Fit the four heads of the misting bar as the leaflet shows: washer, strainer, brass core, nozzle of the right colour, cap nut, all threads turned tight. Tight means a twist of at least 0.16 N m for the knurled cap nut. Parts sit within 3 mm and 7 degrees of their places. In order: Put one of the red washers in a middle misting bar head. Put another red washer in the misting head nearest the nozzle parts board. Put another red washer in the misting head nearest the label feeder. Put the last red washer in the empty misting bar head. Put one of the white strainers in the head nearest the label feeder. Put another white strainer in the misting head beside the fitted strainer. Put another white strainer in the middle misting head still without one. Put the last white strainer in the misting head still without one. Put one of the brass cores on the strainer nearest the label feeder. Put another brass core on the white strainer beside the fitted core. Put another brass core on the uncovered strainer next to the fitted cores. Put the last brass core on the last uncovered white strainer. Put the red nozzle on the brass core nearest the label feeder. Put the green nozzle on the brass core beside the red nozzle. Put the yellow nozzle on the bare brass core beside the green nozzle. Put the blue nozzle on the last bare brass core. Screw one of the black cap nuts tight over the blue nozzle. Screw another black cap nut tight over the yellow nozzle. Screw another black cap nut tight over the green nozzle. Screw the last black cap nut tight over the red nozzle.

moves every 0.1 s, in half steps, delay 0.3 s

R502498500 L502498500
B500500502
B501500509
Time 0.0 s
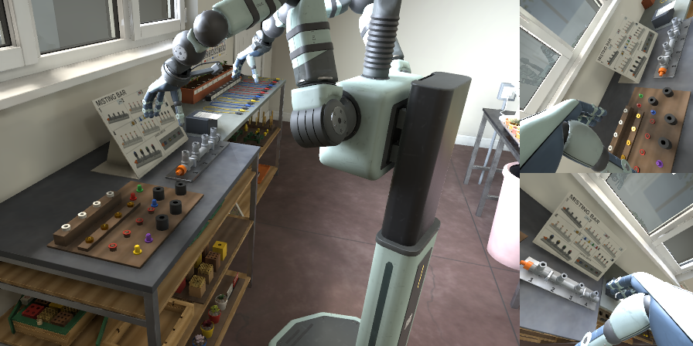C525 R493577599500600500422500563081t513490603i518589604m503590605r489590602e580510582 L449579489499600499577500436080t513510603i518411604m503411605r489410602e523502490

B503500518
R502500498 L502500498 B504500527
B505501535
B507501543
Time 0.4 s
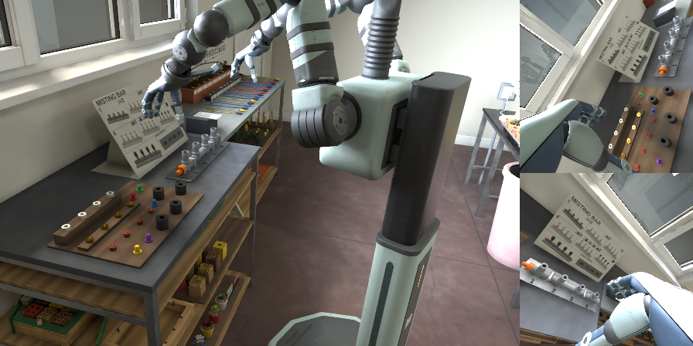C525 R491577597500600500421500562081t513490603i518589604m503590605r489590602e578510582 L449579487499600499578500438080t513510603i518411604m503411605r489410602e522502489

B508501550
B509501557
B510501563
B510501568
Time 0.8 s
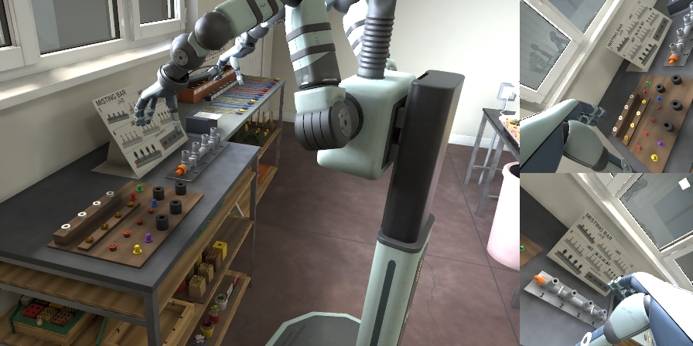C525 R477577587500600500415500552081t513490603i518589604m503590605r489590602e567510582 L448579472500600499585500447080t513510603i518411604m503411605r489410602e521502484

B511501573
B511501576
B512502578
B512502580
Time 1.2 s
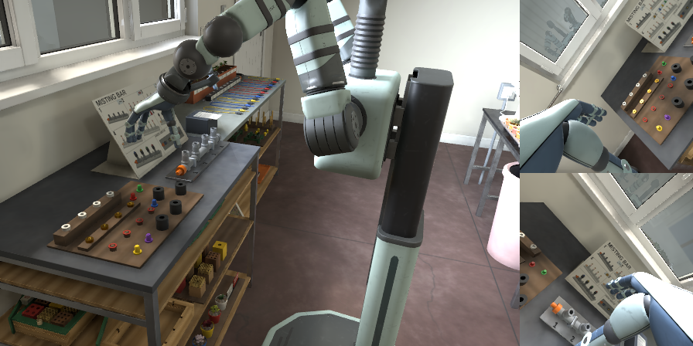C525 R457577566500600500406500534081t513490603i518589604m503590605r489590602e547510580 L451579448500600499594500465080t513510603i518411604m503411605r489410602e520502474

B512501580
B512501580
B512502578
B511502575
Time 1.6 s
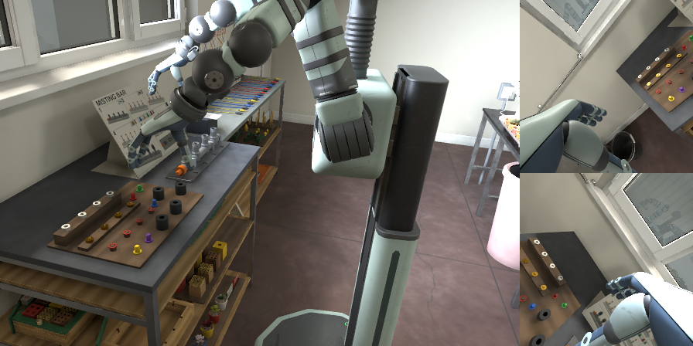C525 R438577536500600500400500510081t513490603i518589604m503590605r489590602e523510571 L461579420500600499599500489080t513510603i518411604m503411605r489410602e522502462

B511501572
B511501568
B510501562
B508501556
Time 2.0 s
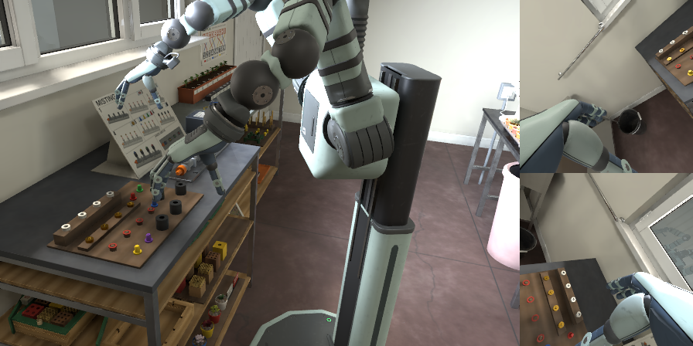C525 R428577502500600500401500486081t513490603i518589604m503590605r489590602e501510556 L478579395500600499599500513080t513510603i518411604m503411605r489410602e527502451

B507501549
B506501542
B505500534
B504500525
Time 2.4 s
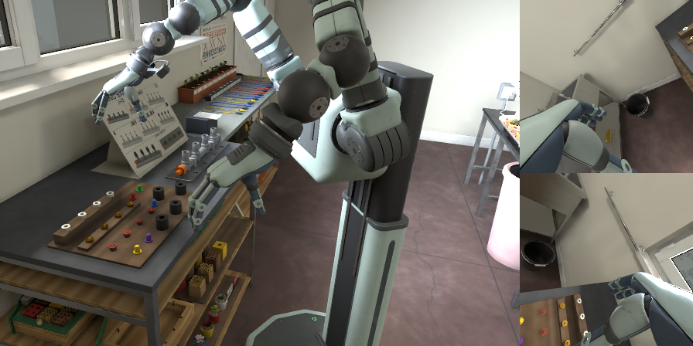C525 R425577475500600500405500468081t513490603i518589604m503590605r489590602e487510541 L494579379500600499595500531080t513510603i518411604m503411605r489410602e533502443

B503500517
B501500508
hold
hold
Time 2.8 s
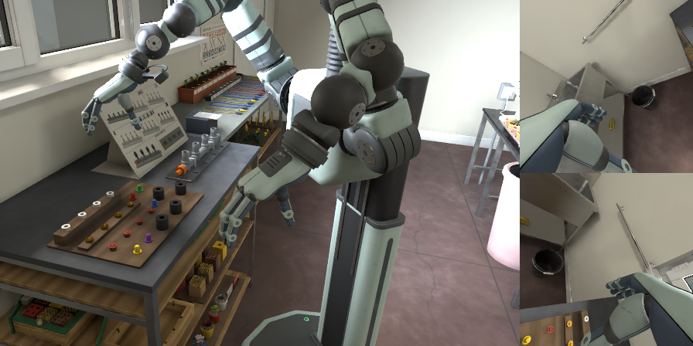C525 R426577461500600500409500459081t513490603i518589604m503590605r489590602e480510532 L504579372500600499592500540080t513510603i518411604m503411605r489410602e536502439

hold
Rr500497501
Ri501500500m501500500r500480499
Ri502500500r501451484
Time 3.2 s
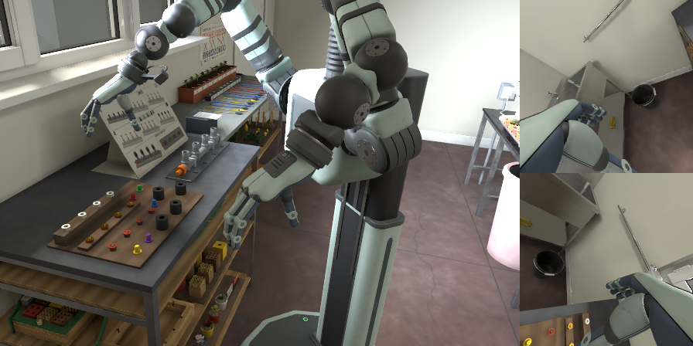C525 R426577460500600500409500458081t513490603i518589604m503590605r489590602e479510530 L505579372500600499591500541080t513510603i518411604m503411605r489410602e537502439

Rm502500500r502449462
Rr502467457
hold
Rr501499490
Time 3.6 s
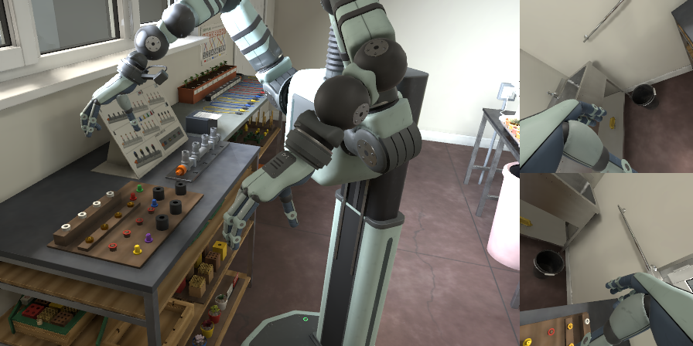C525 R426577460500600500409500458081t513490603i519589604m504590605r490554596e479510530 L505579372500600499591500541080t513510603i518411604m503411605r489410602e537502439

Rr500500495
R502502502t500502501i500495501m500498500
R502514502t500506501i500491501m500494500
R502532502t500509501i500489501m500491500
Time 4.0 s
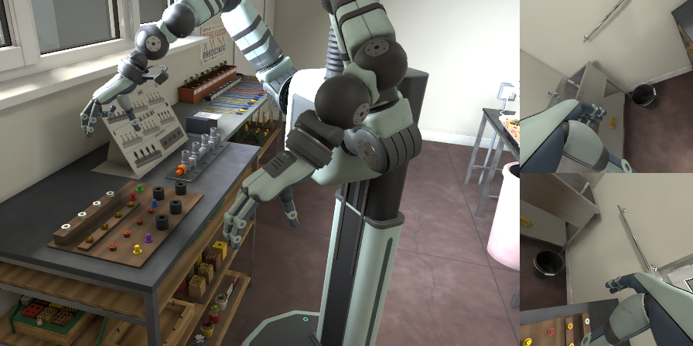C525 R426577460500600500409500458081t513489603i520589604m505590605r492533559e479510531 L505579372500600499591500541080t513510603i518411604m503411605r489410602e537502439

R502554506t500510501i500490500m500489500
R503572516t500510500i500490500m500489500
R503578538498504502500t500511500i500489500m500489500
R505576560498506502500t500511500i500489500m500489500
